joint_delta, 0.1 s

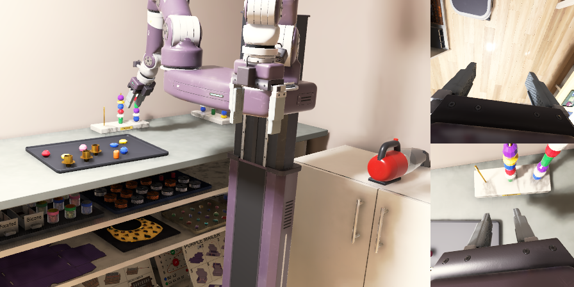R joints 113 51 12 107 142 24 11, -73 -640 137, 5 -53 -84, -100 -8 0, 42. L joints 34 7 22 114 0 37 -34, 323 364 310, 0 0 -100, 0 100 0, 94. Torso joints 874. Base. Camera 1077 1025 534, -67 -69 -26, -72 69 5

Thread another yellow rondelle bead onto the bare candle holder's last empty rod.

R466511535542609571398500 L500498497501500504500500 T497 B500500500
